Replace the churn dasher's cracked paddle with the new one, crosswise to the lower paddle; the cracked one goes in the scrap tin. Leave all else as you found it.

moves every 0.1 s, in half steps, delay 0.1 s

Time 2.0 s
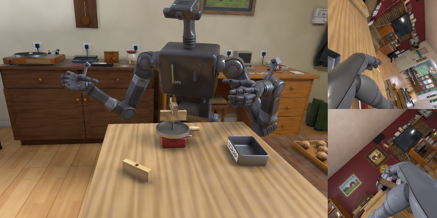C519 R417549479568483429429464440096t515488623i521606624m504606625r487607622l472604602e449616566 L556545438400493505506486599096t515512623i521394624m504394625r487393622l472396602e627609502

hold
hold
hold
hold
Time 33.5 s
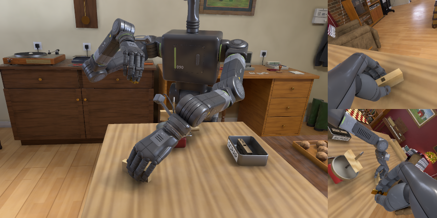C519 R474542453497596471550476417006t515533624i521552625m505555626r488548622l473550610e417549527 L481590382463592513563515576013t515469626i521440626m503442627r488439621l472437609e562553456

Lt502481493i499507497m500505497
Lt501481494i499509497
Li500510497m500506498r500502499l500502500
Lr500503499
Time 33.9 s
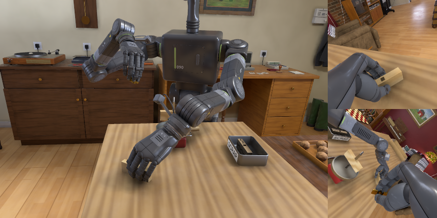C519 R474542453497596471550476417006t515533624i521552625m505555626r488548622l473550610e417549527 L481590382463592513563515576011t516466624i521439626m503442626r488444622l472444609e562553456

hold
Lm501506497
hold
L504496502
L507496503
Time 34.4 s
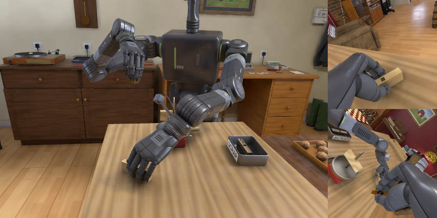C519 R474542453497596471550476417006t515533624i521552625m505555626r488548622l473550610e417549527 L481590382463592513563515576011t516467625i521439626m504442626r487445622l472445609e562553456

hold
hold
hold
L502462503
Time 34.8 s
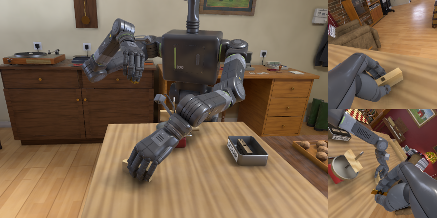C519 R474542453497596471550476417006t515533624i521552625m505555626r488548622l473550610e417549527 L482590382463592513563515576011t516467625i521439626m504442626r487445622l472445609e563553456

L503424505
L509398513
L515396526500502500500
L524396540500510500500
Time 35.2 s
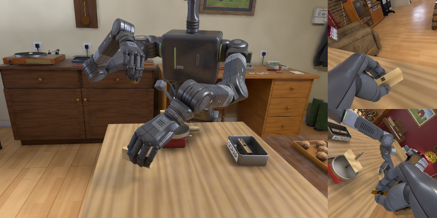C519 R474542453497596471550476417006t515533624i521552625m505555626r488548622l473550610e417549527 L482577383463592513563515576011t516467625i521439626m504442626r487445622l472445609e565551454

L530402552500520500500e538484485
L536414565500534500500t499482494
L541424573503546501500
L545434578503548501500
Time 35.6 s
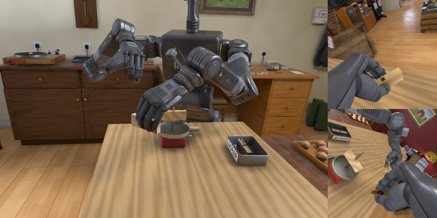C519 R474542453497596471550476417006t515533624i521552625m505555626r488548622l473550610e417550527 L488557394465592517573515566011t516467625i521440626m504442626r487445622l472445609e573549451

L545438583500544500500
L546440587500542500500
L546442587503544501500
L544446586503550501500
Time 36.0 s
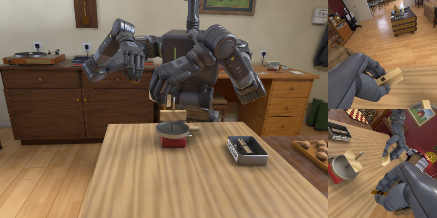C519 R474542453497596471550476417006t515533624i521552625m505555626r488548622l473550610e417550527 L496545409472592526589515543011t516467625i521440626m504442626r487445622l472445609e579548450

L543458580503552501500
L535492568500540500500
L528526553500526500500
L515544531503514501500
